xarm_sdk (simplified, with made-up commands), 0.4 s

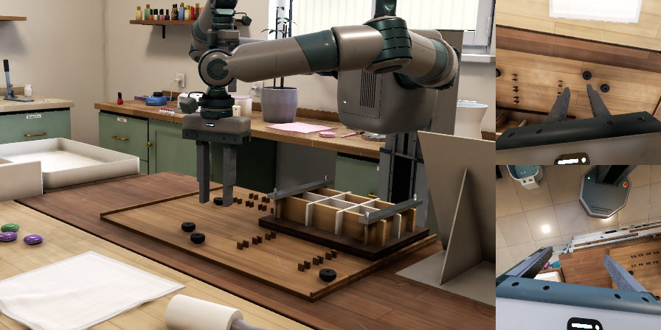R 468 -232 273, 0 0 -100, 0 100 0, 128. L 757 364 104, -1 0 -100, 59 -81 -1, 42. Base. Camera 1249 1432 425, -46 -87 -21, -89 46 3
right.set_servo_cartesian([467.9, -232.1, 273.4, -179.9, -0.1, -180.0])
right.set_gripper_position(850)
left.set_servo_cartesian([757.1, 364.5, 104.0, -179.7, 0.6, 36.2])
left.set_gripper_position(281)
base.move(0.0, 0.0, 0.0)

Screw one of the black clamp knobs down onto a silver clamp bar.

right.set_servo_cartesian([467.9, -232.4, 273.3, -180.0, -0.1, -180.0])
left.set_servo_cartesian([790.5, 348.9, 52.9, -179.8, -0.1, 37.3])
